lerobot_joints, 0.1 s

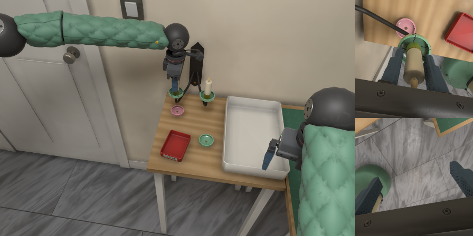R joints -33 88 60 102 93 -116 11, 545 -746 316, 0 0 -100, 0 -100 0, 110. L joints 109 -13 -115 53 -58 79 161, 864 -322 182, 0 0 -100, -98 -22 0, 34. Torso joints 561. Camera 164 -612 852, 61 25 -75, 38 -93 0
{"right_j1.pos": -33.0, "right_j2.pos": 87.5, "right_j3.pos": 59.9, "right_j4.pos": 101.8, "right_j5.pos": 93.2, "right_j6.pos": -116.3, "right_j7.pos": 10.7, "right_grip.pos": 100, "left_j1.pos": 109.1, "left_j2.pos": -12.6, "left_j3.pos": -114.6, "left_j4.pos": 52.8, "left_j5.pos": -57.6, "left_j6.pos": 79.5, "left_j7.pos": 161.0, "left_grip.pos": 31, "t1.pos": 560.8}

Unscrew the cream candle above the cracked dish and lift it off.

{"right_j1.pos": -33.0, "right_j2.pos": 87.6, "right_j3.pos": 59.8, "right_j4.pos": 101.8, "right_j5.pos": 93.2, "right_j6.pos": -116.3, "right_j7.pos": 10.7, "right_grip.pos": 100, "left_j1.pos": 108.1, "left_j2.pos": -12.4, "left_j3.pos": -112.8, "left_j4.pos": 52.4, "left_j5.pos": -59.5, "left_j6.pos": 80.5, "left_j7.pos": 145.7, "left_grip.pos": 33, "t1.pos": 560.8}
